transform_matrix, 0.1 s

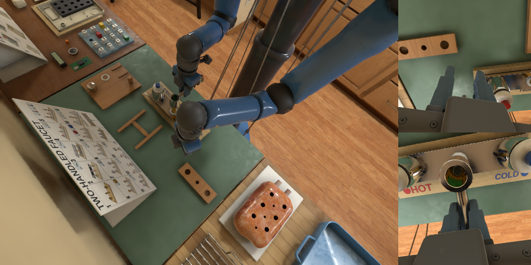R 281 -203 1011, -1 0 -100, -23 -97 0, 17. L 490 -72 1037, 0 0 -100, -55 -83 0, 32. Base. Camera 715 16 1702, -41 -10 -91, -51 85 13
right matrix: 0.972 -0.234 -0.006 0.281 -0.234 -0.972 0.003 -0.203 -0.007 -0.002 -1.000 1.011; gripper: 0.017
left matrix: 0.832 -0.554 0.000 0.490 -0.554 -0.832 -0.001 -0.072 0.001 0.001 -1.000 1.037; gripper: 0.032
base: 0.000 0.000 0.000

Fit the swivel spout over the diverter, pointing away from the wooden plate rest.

right matrix: 0.972 -0.235 -0.006 0.280 -0.235 -0.972 0.004 -0.203 -0.007 -0.002 -1.000 1.009; gripper: 0.009
left matrix: 0.832 -0.554 0.000 0.489 -0.554 -0.832 -0.001 -0.072 0.001 0.001 -1.000 1.037
